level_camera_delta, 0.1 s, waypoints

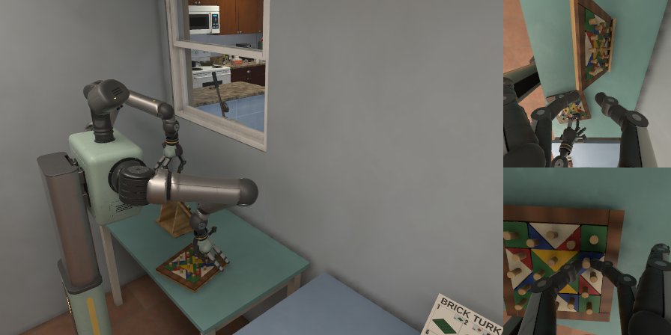R -193 1038 1314, 8 98 18, 89 1 -45, 10, tips 0 -16 145, 23 96 135, 0 12 147, -23 93 137. L -372 747 1627, 0 100 -1, 80 0 60, 23, tips 0 22 145, 23 -103 129, 0 -19 146, -23 -101 131. Base. Camera 1091, 0 41 91, 100 -1 0

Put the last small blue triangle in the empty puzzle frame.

R500501500500500500490t500503500i500502499m500497499r500504496 L500500500500499500499t500500500i500499500m500500500r500498499 B500500500
